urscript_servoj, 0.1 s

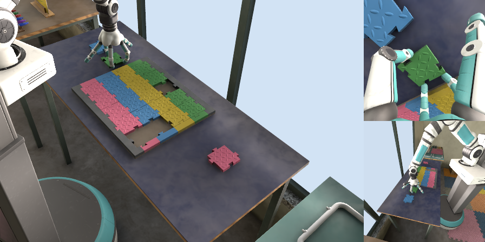R joints 0 48 105 0 25 113, 599 4 17, 0 0 -100, -38 -92 0, 86, tips 0 -51 146, 110 -36 132, 30 41 147, -30 41 147, -111 -36 131. Torso joints 732. Base. Camera -422 -890 938, 63 33 -70, 49 -87 3
servoj([-0.0073, 0.8365, 1.8366, 0.0003, 0.4345, 1.9689])
rq_move(116)
set_thumb([0.000, -0.051, 0.146])
set_index([0.110, -0.036, 0.132])
set_middle([0.030, 0.041, 0.147])
set_ring([-0.030, 0.041, 0.147])
set_little([-0.111, -0.036, 0.131])
set_torso([0.732])
set_base([0.000, 0.000, 0.0000])

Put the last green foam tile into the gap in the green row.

servoj([-0.0080, 0.8243, 1.8420, 0.0003, 0.4413, 1.9696])
rq_move(121)
set_thumb([0.000, -0.049, 0.146])
set_index([0.106, -0.035, 0.135])
set_middle([0.030, 0.040, 0.147])
set_ring([-0.030, 0.040, 0.147])
set_little([-0.109, -0.035, 0.132])
set_base([0.000, 0.000, 0.0001])
